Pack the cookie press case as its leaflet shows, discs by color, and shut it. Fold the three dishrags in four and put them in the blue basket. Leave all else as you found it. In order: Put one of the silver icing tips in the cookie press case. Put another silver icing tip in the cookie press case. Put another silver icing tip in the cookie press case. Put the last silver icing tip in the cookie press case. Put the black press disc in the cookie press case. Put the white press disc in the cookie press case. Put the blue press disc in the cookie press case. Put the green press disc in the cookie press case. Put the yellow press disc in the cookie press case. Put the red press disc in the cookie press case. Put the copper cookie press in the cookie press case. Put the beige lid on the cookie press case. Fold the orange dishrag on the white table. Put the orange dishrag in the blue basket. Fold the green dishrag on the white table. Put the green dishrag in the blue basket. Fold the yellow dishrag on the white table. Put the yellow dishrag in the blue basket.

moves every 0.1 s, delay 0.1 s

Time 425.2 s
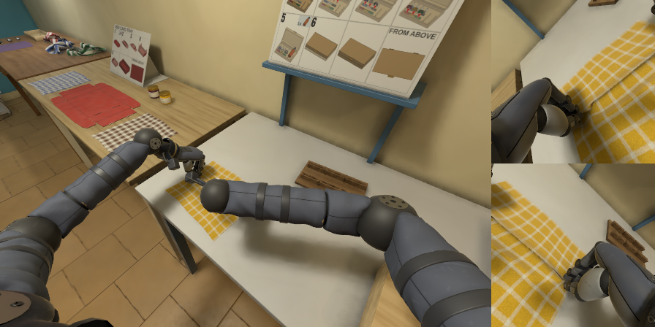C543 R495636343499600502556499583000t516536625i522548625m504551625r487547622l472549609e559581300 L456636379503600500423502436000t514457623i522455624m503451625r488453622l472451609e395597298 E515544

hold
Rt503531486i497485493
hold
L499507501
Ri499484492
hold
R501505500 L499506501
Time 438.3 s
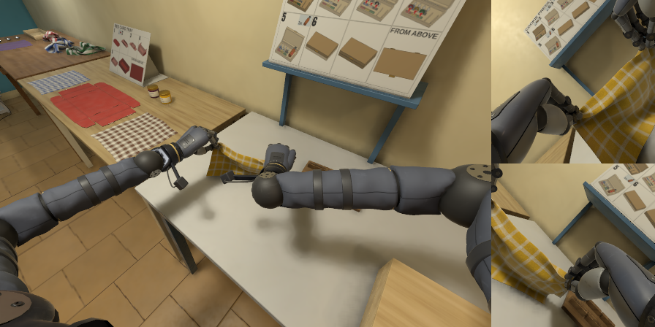C544 R521609366520585550517447583000t514539624i520550625m503549625r487547622l472549609e583561298 L475608387547567558442573463000t512454622i521455624m502450626r488453621l472451609e383581295 E515544

R502493506e502492500 L501493508498507500500
R503493507 L502493509498508501500
R504492509 L503493510497510502500
R505492511 L504493511497512503500e513471520
R506491513501500500500 L505493512497514503500e517476520
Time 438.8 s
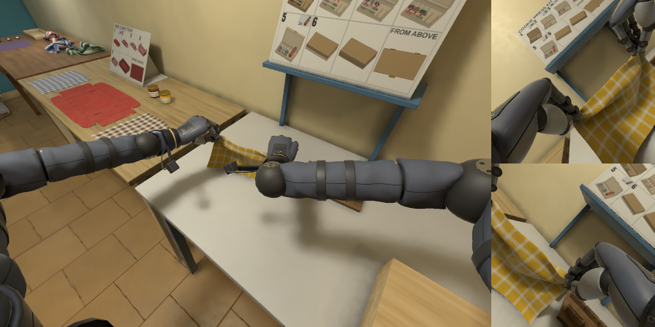C544 R523606371519584550517447583000t514539624i520550625m503549625r487547622l472549609e584558298 L476605393555570546435570471000t512454622i521455624m502451626r488453621l472451609e387562307 E515544

R506492513 L504494511497513503500m503510495e519479520
R505493511 L503494510498511503500
R504494508 L503496507498509503500
R503496506 L502497505498507502500
R502498504 L501498504499505501500
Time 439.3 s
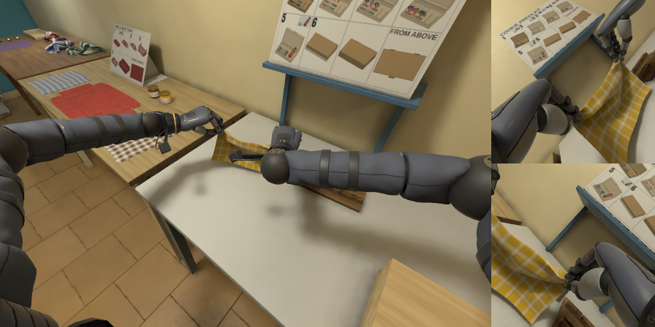C544 R526603376520584551517446583000t514539624i520550625m503549625r487547622l472549609e584556298 L477603397559574532427566482000t512454622i521455624m502451626r488453621l472451609e396555315 E515544

L501499502500502501500
hold
R500499500
hold
hold
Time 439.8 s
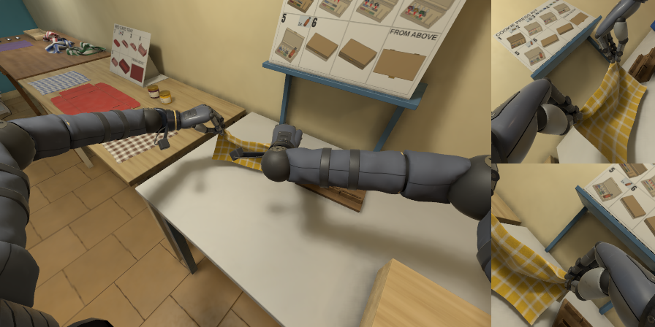C544 R526602377519584551517446583000t514539624i520550625m503549625r487547622l472549609e584556298 L478602397559575530426565483000t512454622i521455624m502451626r488453621l472451609e397554316 E515544

hold
hold
hold
hold
hold
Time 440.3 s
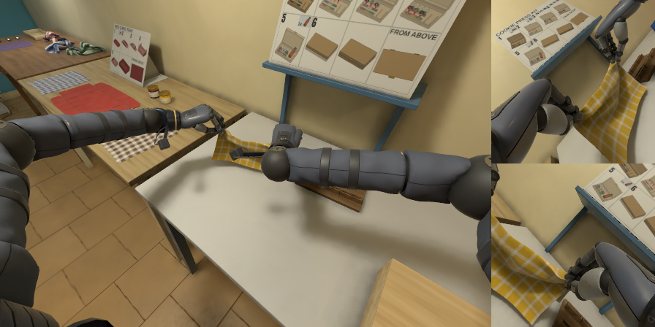C544 R526602377519584551517446583000t514539624i520550625m503549625r487547622l472549609e584556298 L478602397559575530426565483000t512454622i521455624m502451626r488453621l472451609e397554316 E515544

hold
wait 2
R501502500 L500500500500499500500
R501504502499500501500 L501502500500497500500
R502506503498500501500 L502503501499495501500
R502508504 L502504501499493502500
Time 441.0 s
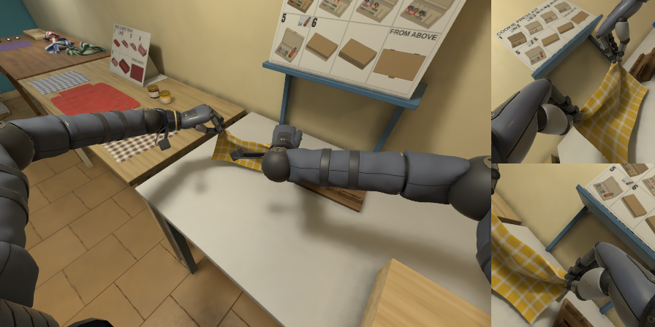C544 R526604377519585550517447583000t514539624i520550625m503549625r487547622l472549609e584557298 L478603397558575532426565480000t512454622i521455624m502451626r488453621l472451609e396554316 E515544

R502510506498499501500 L502504501498491503500
R503511507497499501500 L502505502498490503500
R504510508497500501500 L502504502498490503500
R503510508496500502500 L502504502497491503500
R503510509495500502500e497501501 L503503502497491504500
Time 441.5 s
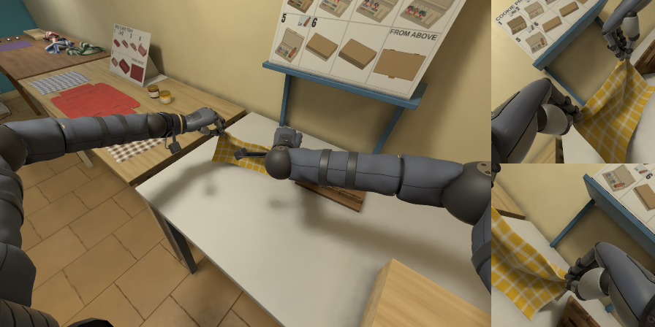C544 R528609381517587545517452586000t514539624i520550625m503549625r487547622l472549609e584560298 L479606399547579538428560465000t512454622i521455624m502450626r488453621l472451609e395554314 E515544

R504510509496500502500e496500502 L503503502497490504500
R503509508497500502500 L503503501497491503500
R502507506497500501500 L502503501498493502500
R502505505498500501500 L502502501499495502500
R502504503499500501500 L501502501499496502500
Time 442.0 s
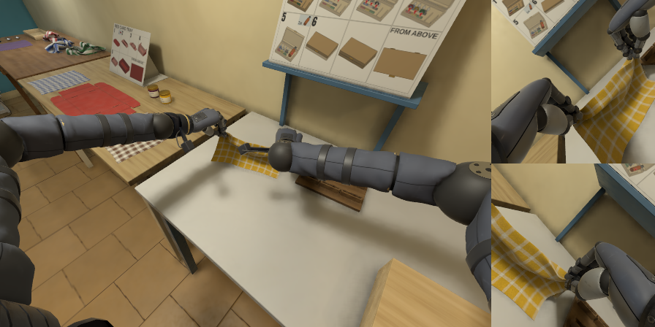C544 R529614385514591539519459589000t514539624i520550625m503549625r487547622l472549609e582561299 L479607400537584540431554451000t512454622i521455624m502450626r488453621l472451609e395552315 E515544

R501502502
hold
hold
R500500499
hold
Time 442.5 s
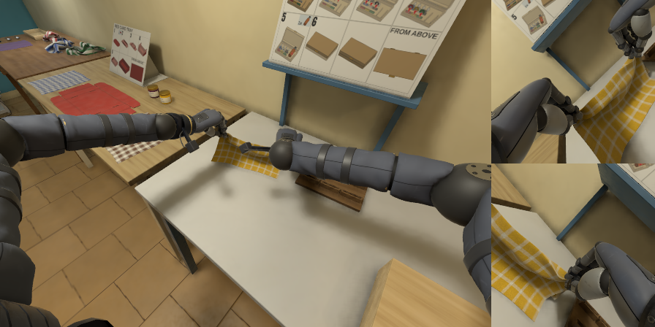C544 R529615386514591538519460589000t514539624i520550625m503549625r487547622l472549609e582561299 L480608400534585541432552449000t512454622i521455624m502450626r488453621l472451609e395551315 E515544

hold
hold
R500501500 L500501500499499500500
R500503500 L500503500
R500505499500500499500 L501505500498498501500
R499507499 L501506500498497502500
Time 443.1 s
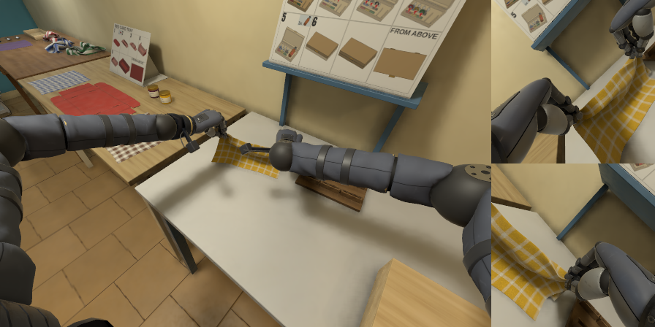C544 R529616386514591538519460589000t514539624i520550625m503549625r487547622l472549609e582562299 L480609400533586540433551446000t512454622i521455624m502450626r488453621l472451609e396551316 E515544

R499508497 L501506500498497502500
R499508495501500499500 L500508500497496502500
R498506494502500499500 L500508500497496502500
R497506493 L501507500497496502500
R497506492 L500507500497496502500
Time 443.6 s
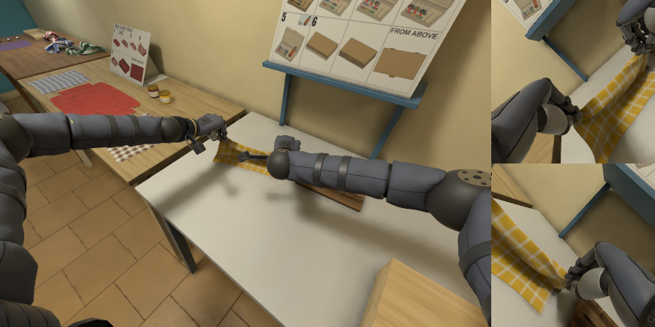C544 R528620383515590540518458589000t514539624i520550625m503549625r487547622l472549609e582565299 L480613400527589537435546439000t512454622i521455624m502450626r488453621l472451609e398550317 E515544

R497505491 L500508500496496502500
R497505492 L500508500496496502500
R498505493499500501500 L500508499497496503500
R498505494498500501500 L500508499497496502500
R498504495e500498500 L500506499498497501500
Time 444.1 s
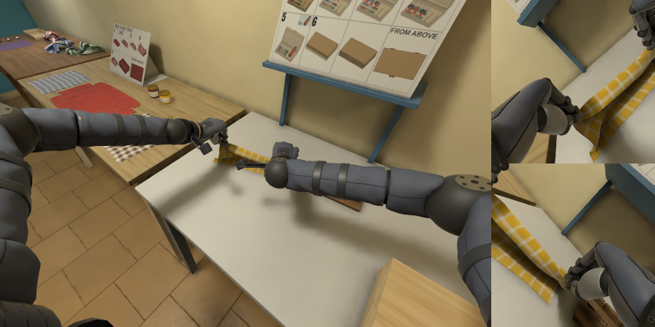C544 R527623379515591539519459589000t514539624i520550625m503549625r487547622l472549609e582566298 L479618400521592533438539432000t512454622i521455624m502450626r488453621l472451609e401548319 E515544

R498504496499500500500 L500505500498498501500
R498502497499500500500 L500503500
R499501498 L500501500500499501500
hold
hold
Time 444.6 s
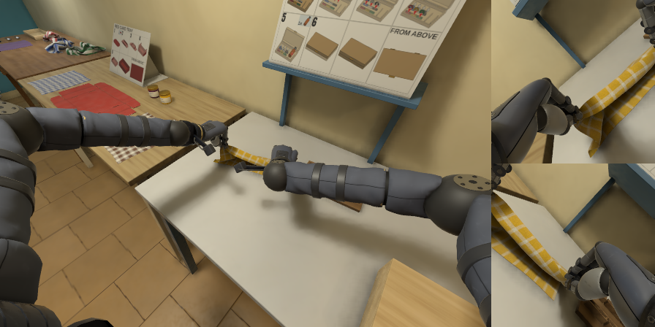C544 R526624378514592537519460590000t514539624i520550625m503549625r487547622l472549609e582566298 L479620400519593532439537429000t512454622i521455624m502450626r488453621l472451609e402548320 E515544

hold
R501498502 L501498501
R503497505 L501496502
R504495507 L502494504
R504493509 L503492505
R505492512499500501500 L504489507500499500500
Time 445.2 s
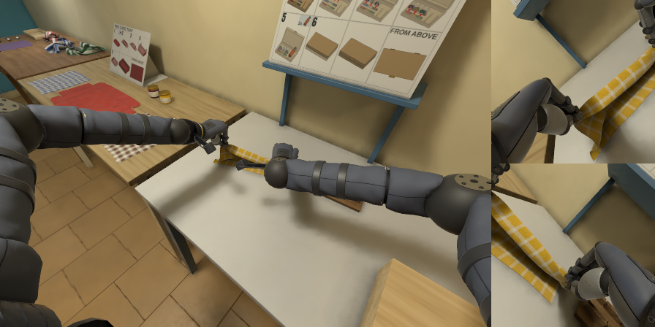C544 R527623380514592537519460590000t514539624i520550625m503549625r487547622l472549609e582565298 L480618401519593532439537430000t512454622i521455624m502450626r488453621l472451609e404546321 E515544

R506491513 L504489509499498500500
R506491514 L505490510498498501500
R506492515 L506493510498497502500
R507492515500500501500e496493503 L506498511498497501500
R506493515499500501500 L506504512498498501500
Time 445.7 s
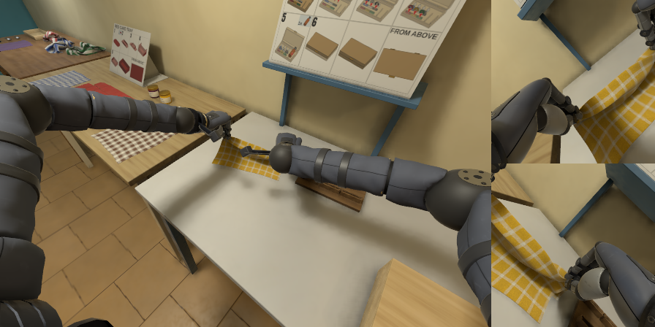C544 R530618388513592536519462590000t514539624i520550625m503549625r487547622l472549609e581563299 L482613406516594530442534426000t512454622i521455624m502450626r488453621l472451609e412538324 E515544

R506494515 L505508511498498501500
R506496516498500501500 L504510510498498501500
R507500516498500501500 L504511509498499501500
R506504515498500501500 L504511508498499501500
R505509513498500501500 L504512507
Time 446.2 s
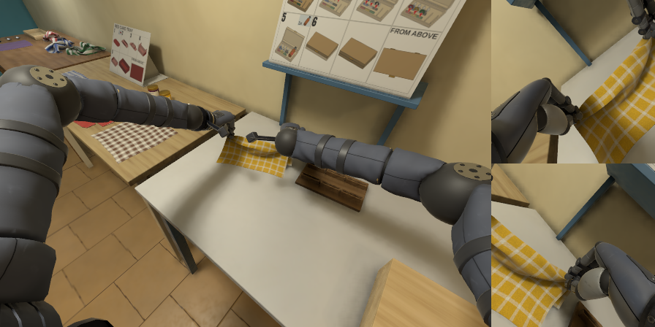C544 R534617397512594533520465592000t514539624i520550625m503549625r487547622l472549609e577562300 L485618412514595527443530423000t512454622i521456624m502451626r488453621l472451609e424538328 E515544

R505512511498500501500 L503512507499499501500
R504512508498500501500 L502511506499499501500
R503509505498500501500 L503508505
R503508504 L502507504499500500500
R502509505499500501500 L501507504
